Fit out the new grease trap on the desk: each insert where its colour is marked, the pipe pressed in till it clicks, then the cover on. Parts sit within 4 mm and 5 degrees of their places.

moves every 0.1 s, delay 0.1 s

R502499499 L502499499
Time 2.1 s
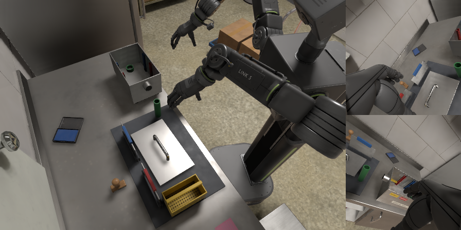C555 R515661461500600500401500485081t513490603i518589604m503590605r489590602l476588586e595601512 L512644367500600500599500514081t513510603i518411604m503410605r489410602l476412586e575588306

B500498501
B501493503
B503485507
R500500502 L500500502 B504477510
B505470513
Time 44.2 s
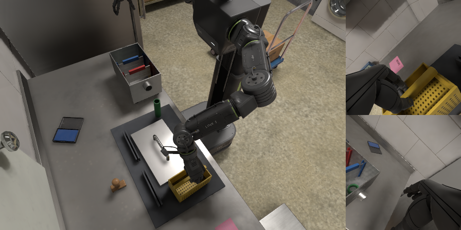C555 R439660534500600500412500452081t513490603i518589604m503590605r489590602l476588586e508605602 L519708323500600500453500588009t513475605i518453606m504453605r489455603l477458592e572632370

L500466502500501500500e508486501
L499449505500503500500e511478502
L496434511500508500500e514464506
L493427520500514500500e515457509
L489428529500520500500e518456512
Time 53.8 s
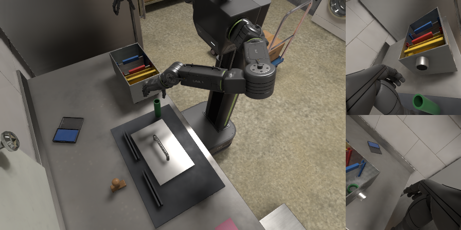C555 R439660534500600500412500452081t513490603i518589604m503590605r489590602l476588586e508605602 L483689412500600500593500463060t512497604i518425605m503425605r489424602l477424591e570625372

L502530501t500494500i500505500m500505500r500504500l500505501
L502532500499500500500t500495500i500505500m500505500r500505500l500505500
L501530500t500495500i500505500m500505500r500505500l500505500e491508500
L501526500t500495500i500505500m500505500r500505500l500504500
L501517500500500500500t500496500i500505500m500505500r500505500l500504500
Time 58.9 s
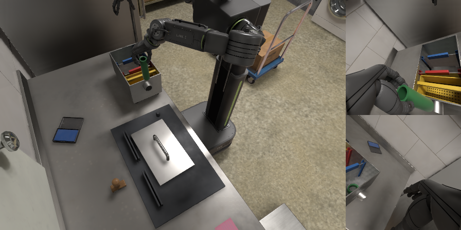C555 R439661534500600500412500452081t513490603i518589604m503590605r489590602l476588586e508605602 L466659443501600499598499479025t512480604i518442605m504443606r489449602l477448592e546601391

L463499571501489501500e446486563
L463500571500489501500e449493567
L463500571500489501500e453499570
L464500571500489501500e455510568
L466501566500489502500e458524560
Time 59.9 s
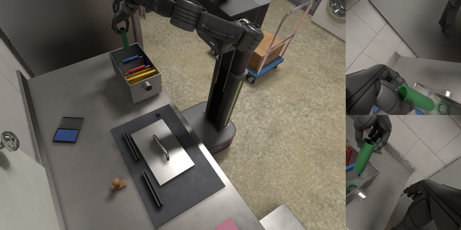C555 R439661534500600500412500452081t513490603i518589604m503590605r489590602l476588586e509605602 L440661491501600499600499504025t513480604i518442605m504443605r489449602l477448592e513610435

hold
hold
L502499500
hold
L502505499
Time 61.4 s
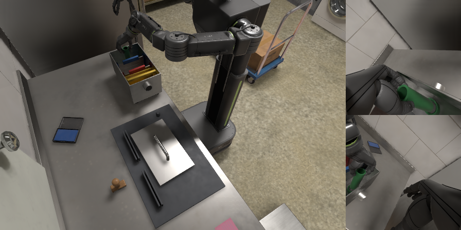C555 R439660534500600500412500452081t513490603i518589604m503590605r489590602l476588586e509605602 L440693491501600500600499506025t513480604i518442605m503443605r489449602l477448592e507641430

L502515499e500517501
L502511500e500515502
L502507500e500509502
hold
hold
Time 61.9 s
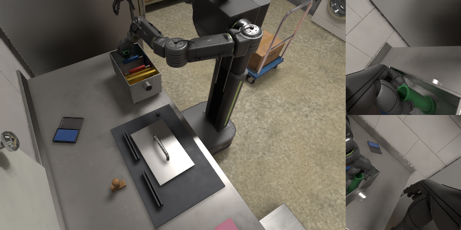C555 R439660534500600500412500452081t513490603i518589604m503590605r489590602l476588586e509605602 L440698491501600500600499506025t513480604i518442605m503443605r489449602l477448592e507646430

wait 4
L502498499
hold
hold
hold
L502502499t501478493i500514496m500508497
L502506499t503468487i499520493m500511496
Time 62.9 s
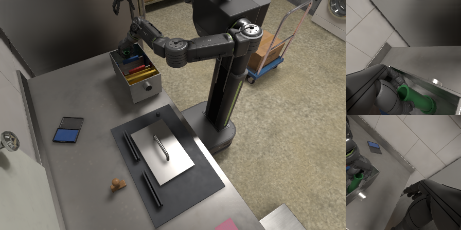C555 R439661534500600500412500452081t513490603i518589604m503590605r489590602l476588586e509605602 L440698491500600500600500506025t513480604i518442605m503443605r489449602l477448592e507646430

L502509499t504465485i499521492
L502510500t504465485i499523492m501513495r500501500l500501500
L502510500
L502512500e500513504
L501512499
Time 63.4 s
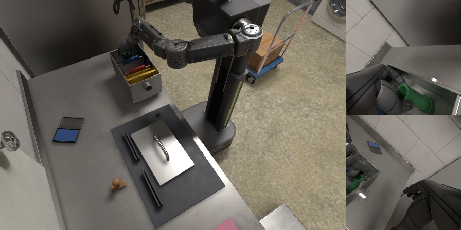C555 R440660534500600500412500452081t513490603i518589604m503590605r489590602l476588586e508605602 L440701491500600500600500506024t512479604i518442606m503443605r489450602l477448592e507648430

Lt504465484i499522492m500512496
L501505500
L501501500e501506500
L501500500e501506500
hold
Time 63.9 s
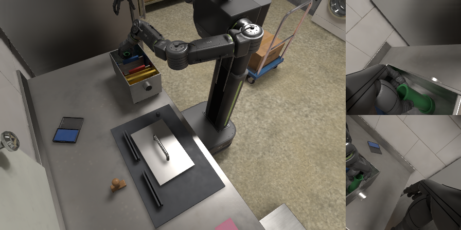C555 R439661534500600500412500452081t513490603i518589604m503590605r489590602l476588586e508605602 L440700491500600500600500506024t512479604i519442606m502443605r489450602l477449592e507650430

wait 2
Lt503472490i498517495m501509497
Lt501490498i499506499m500503499
L502501499t500501500i500499500m500499500r500499500l500499500
Lt500501500m500499500r500498500l500498500
L502500500t500501500i501498500m500498500r500497500l500497500
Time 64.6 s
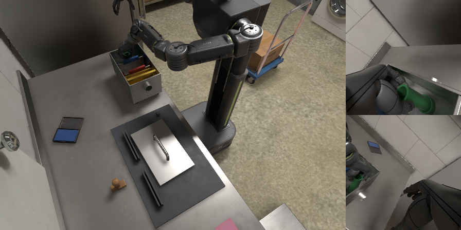C555 R439661534500600500412500452081t513490603i518589604m503590605r489590602l476588586e508605602 L440700491500600500600500506028t512481604i519440606m502441605r489449602l477447592e508651430

Lt500502500i500498500m500498500r500497500l500497500
L502498500t500506500i500495500m500495500r500493500l500493500
L502495499t500510500i499491500m500490500r500484500l499486500
L501487499t500513500i499487500m501486500r500485500l499481500
L501477499r500484500l500485499
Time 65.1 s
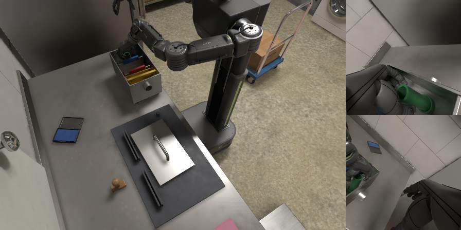C555 R439660534500600500412500452081t513490603i518589604m503590605r489590602l476588586e508605602 L440699491501600500600499506048t512491605i519430606m503431605r489434603l476431593e507650430

L502458498e498468498
L504444494i499499499e501450493
L512446473500497501500e507449475
L521459450500494501500e516454457
L528475430500492500500e527455443
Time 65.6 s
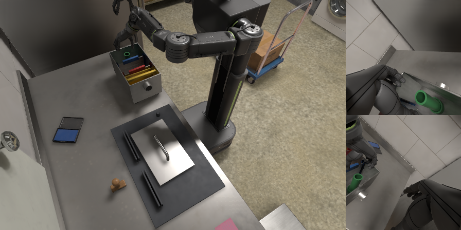C555 R439661535500600500412500452081t513490603i518589604m503590605r489590602l476588586e509605602 L444680482499600500600501509059t512497604i518426605m503425605r489425603l477426592e509634422

L530485421500491500500e534460440
L531492418500491499500e540467441
L532495419500491499500e544475444
L532497420500491499500e547482447
L532498420500491499500
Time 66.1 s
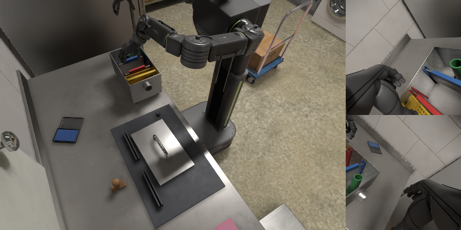C555 R439661534500600500412500452081t513490603i518589604m503590605r489590602l476588586e509605602 L455677452499600500598501521059t512497604i518426605m503425605r489425603l477426592e526620398

L532500419500491499500
L532501418500491499500
L532503418500491499500e557507460
L532504419500491499500e559507465
L531506419499491499500e559513469
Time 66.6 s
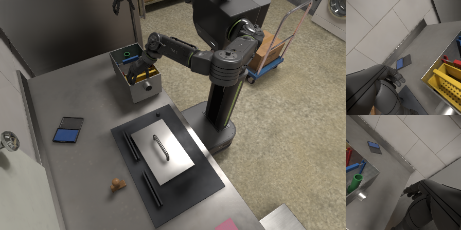C555 R439661534500600500412500452081t513490603i518589604m503590605r489590602l476588586e509605602 L467677418499600500594500533059t512497604i518426605m503425605r489425603l477426592e549621379

L531507420499491500500
L531511420499491500500
L531514421500491500500
L531519422500491499500
L530525425500491499500e540516493
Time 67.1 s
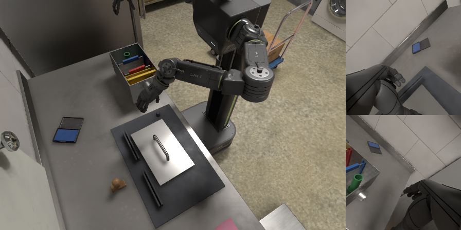C555 R439660534500600500412500452081t513490603i518589604m503590605r489590602l476588586e509605602 L481683382500600501589500546059t512497604i518426605m503425605r489425603l477426592e573630370

L526533434499492500500
L522539446499494500500
L515539464499496500500
L509533479
L504522492
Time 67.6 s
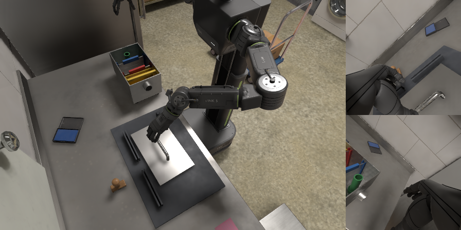C555 R439660534500600500412500452081t513490603i518589604m503590605r489590602l476588586e509605602 L488698363500600500585500552059t512497604i518426605m503425605r489425603l477426592e582636369

hold
hold
hold
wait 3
L500499501
hold
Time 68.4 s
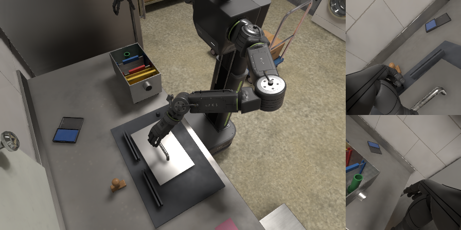C555 R439660534500600500412500452081t513490603i518589604m503590605r489590602l476588586e509605602 L488699363500600500585500552059t512497604i518426605m503425605r489425603l477426592e582637369

hold
L501500501
L501500501
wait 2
L501506501t501495500i500506500m500505500r500504500l499503500
L500513500l499503500
L500522500t500495500i500506500m500505500r500504500l500502499
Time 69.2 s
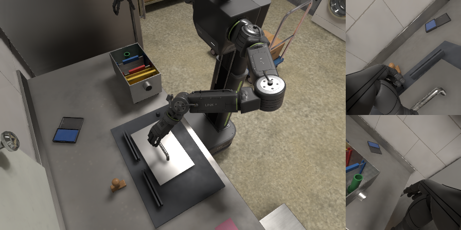C555 R439660534500600500412500452081t513490603i518589604m503590605r489590602l476588586e509605602 L488700364500600500585500552053t512494604i518429605m503428605r489427603l477429593e581638369

L500527500t500495500i500505500m500505500r500504500l500499499
L500529501t500495500i500505500m500505500r500505500l499498498
L501528500t500495500i500505500m500505500r500505500l499497498
L501525500t500496500i500505500m500505500r500505500l499494498e491506500
L501523500t500496500i500504500m500505500r500505500
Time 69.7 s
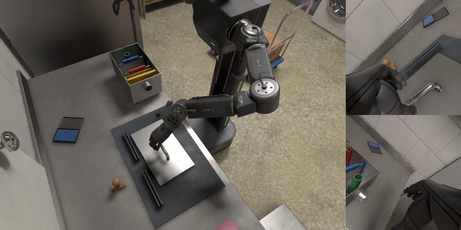C555 R439660534500600500412500452081t513490603i518589604m503590605r489590602l476588586e509605602 L488713363500600500585500552037t513486604i518438605m503436605r489434603l477428592e578642369

L501520501t500496500i500504500m500505500r500506499
L501517501t500496500i500504500m500505500r500506499l500499500
L501511500t500496500i500504500m500505500r500506500
Lt500496500i500504500m500505500
Lt500496500i500504500m500505500r500505500
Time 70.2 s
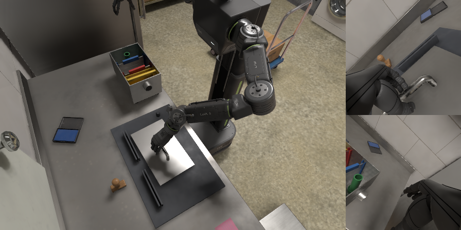C555 R439660534500600500412500452081t513490603i518589604m503590605r489590602l476588586e508605602 L488719363500600500585500552024t513481605i518444605m503444605r489443602l477425591e576644369

Lt500496500i500504500m500505500r500505500
Lt500496500i500504500m500505500r500505500
L501499501t500496500i500504500m500505500r500505500
Lt500496500i500504500m500505500r500505500
Lt500496500i500504500m500506500r500505500
